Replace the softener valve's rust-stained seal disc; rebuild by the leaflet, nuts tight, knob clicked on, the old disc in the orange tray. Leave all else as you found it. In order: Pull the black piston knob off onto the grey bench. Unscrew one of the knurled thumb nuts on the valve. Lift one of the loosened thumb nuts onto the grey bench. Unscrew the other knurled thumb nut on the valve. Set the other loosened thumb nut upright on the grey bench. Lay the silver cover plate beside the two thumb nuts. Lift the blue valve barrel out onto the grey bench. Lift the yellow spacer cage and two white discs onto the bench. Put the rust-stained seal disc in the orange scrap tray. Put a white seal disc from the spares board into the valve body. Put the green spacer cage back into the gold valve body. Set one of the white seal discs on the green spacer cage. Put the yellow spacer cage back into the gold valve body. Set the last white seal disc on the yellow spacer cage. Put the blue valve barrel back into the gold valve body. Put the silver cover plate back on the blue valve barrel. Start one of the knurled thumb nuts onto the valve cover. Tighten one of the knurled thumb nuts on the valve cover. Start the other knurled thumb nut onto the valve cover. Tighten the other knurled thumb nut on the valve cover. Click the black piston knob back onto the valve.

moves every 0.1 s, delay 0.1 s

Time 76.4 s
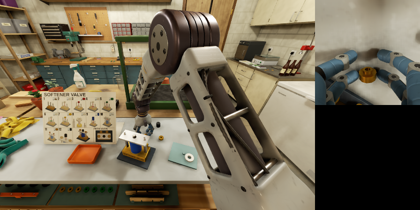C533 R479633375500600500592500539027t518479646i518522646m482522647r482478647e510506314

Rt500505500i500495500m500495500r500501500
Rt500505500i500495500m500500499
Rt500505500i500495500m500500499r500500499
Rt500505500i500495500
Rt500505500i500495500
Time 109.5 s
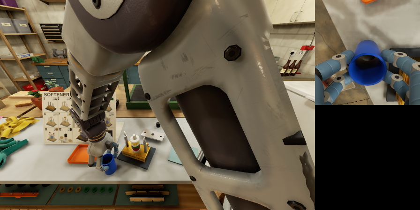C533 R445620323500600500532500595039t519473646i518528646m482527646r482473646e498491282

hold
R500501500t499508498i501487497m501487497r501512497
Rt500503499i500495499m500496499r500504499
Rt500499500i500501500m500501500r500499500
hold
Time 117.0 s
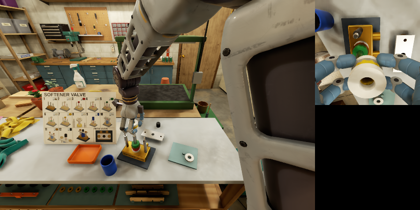C533 R472595351500600500532500595026t518478630i518520630m482519630r482480630e518485287

R499514544
R498517543
R498521541
R498523540
R499527538
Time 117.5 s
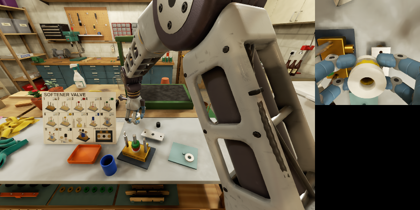C533 R471604374500600499532501595026t518478630i518520630m482519630r482480630e512497305

R499529536
R499532533
R499534530
R499537526
R500539521
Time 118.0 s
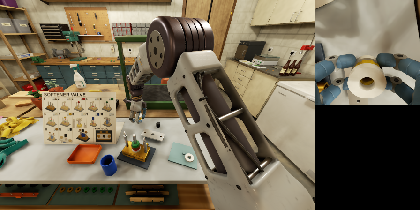C533 R471620391500600499532501595026t518478630i518520630m482519630r482480630e508513320

R500538514
R500534507
R499526503
R500518501
R500508500
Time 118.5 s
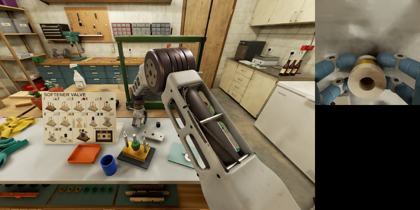C533 R470637397500600500532500595026t518478630i518520630m482519630r482480630e506523327

hold
hold
hold
R500501500t500502499i500495498m500496498r500505498
Rt500501499i500498499m500498499r500502499
Rt500499500i500501500m500501500r500499500
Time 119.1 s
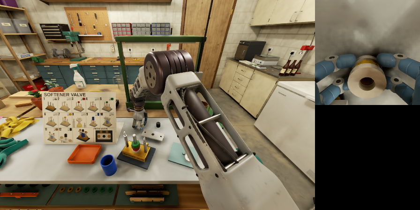C533 R470639397500600500532500595027t518477630i518520630m482519630r482480630e506524327

hold
Rt500499500i500501500m500501500
R499499500t500499500i500501500m500501500r500499500
R499491500t500497500i500503500m500503500r500497500
R500481500t500493500i500508500m500509500r500492500
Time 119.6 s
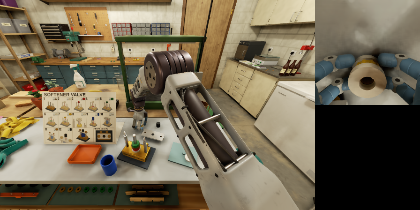C533 R470638397500600500532500595031t518476630i518522631m482521630r482478630e506523326

R501467498t500492501i500510500m500510500r500490500
R500457496t500495501i500507500r500493500
R500452486t500498500
R501455476
R501459466
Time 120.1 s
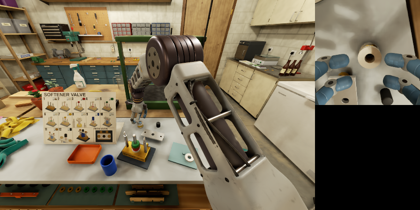C533 R471619393500600500532500595048t518468631i518531631m482531631r482469630e509510317

R501464462
R502467458
R502471455
R502474453
R501478451
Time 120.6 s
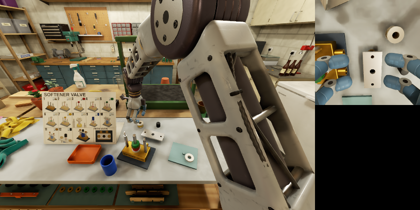C533 R471601371500600501532500595048t518468630i518532631m482532631r482469630e514492298

R502482450
R502488450
R502498456
R501510464
R500524479
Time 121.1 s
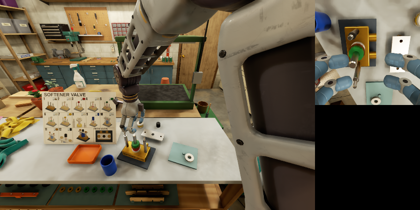C533 R472596347500600501532499595048t518468630i518532631m482532631r482469630e519482282

R500535491
R500545499
R500548499
R500541500
R501529500
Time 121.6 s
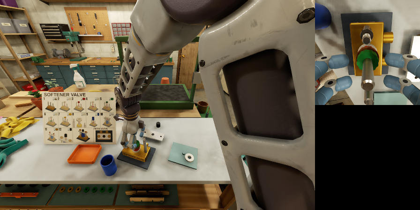C533 R472616343500600500532500595048t518468630i518532631m482532631r482469630e512488290

R500515500
R500505500
hold
hold
R500501500t500503500i500496500m500497500r500503500
Rt500505500i500495500m500495500r500505500
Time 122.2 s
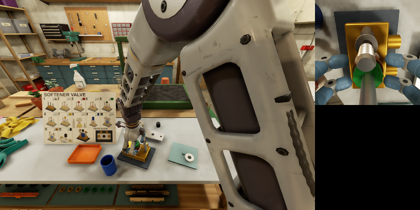C533 R472622343500600500532500595048t518468630i518532631m482531631r482469630e511490292

R500501500i500495500m500495500
Rt500505500i500495500m500495500r500505500
Rt500504500i500495500m500495500r500505500
Ri500495500m500495500r500505500
Rt500502500i500495500m500495500r500505500
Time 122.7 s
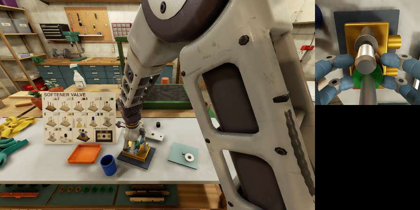C533 R472622343500600500532500595033t518475630i518524631m482524631r482476630e511490292

Rt500502500i500495500m500495500r500505500
Rt500503500i500499500m500495500r500505500
Rt500504500m500501500r500499500
Rt500500499i500497499m500497499r500503499
R500500500t500501499i500492497m500494497r500506497
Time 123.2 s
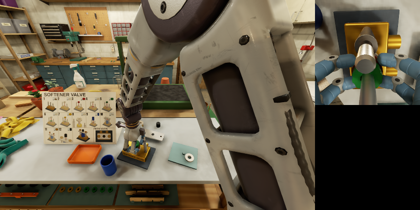C533 R472622343500600500532500595028t518478631i518522631m482522631r482479631e511490292

R500496500t500502498i500491496m500492496r500508496
R500490500t500502499i500494498m500494498r500506498
R500482500i500495498r500505498
R500475500
R500466500m500496498
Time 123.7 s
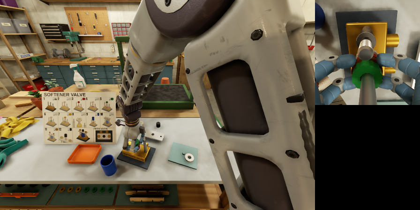C533 R473617343500600500532500595027t518477630i518520631m482520630r482480630e514487289

R499460500
R499461500500502500500
R497467500500504500500
R488475500500508500500t500503499i500494498m500495498r500506498
R478483500500511500500
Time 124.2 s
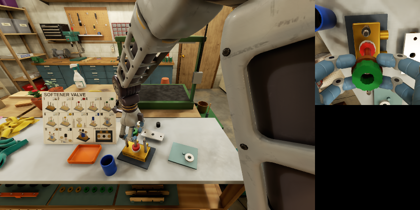C533 R472598343500600500536500593027t518477630i518520631m482520630r482480630e519482281

R466492500499516500500
R458499500499519500500
R453506500500521500500i500494497m500495498
R453509500500521500500t500504498i500493497m500494498r500507497
R453513500500521500500
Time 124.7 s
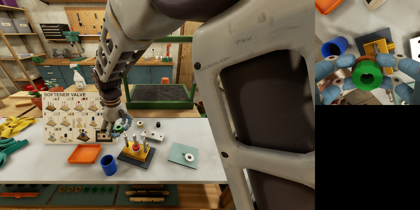C533 R452596343500600500563500577026t518477630i518520630m482519630r482480630e507488285

R454515500500521501500
R455517500500521501500
R456519500500521501500
R457522500500521500500
R458524500500521501500
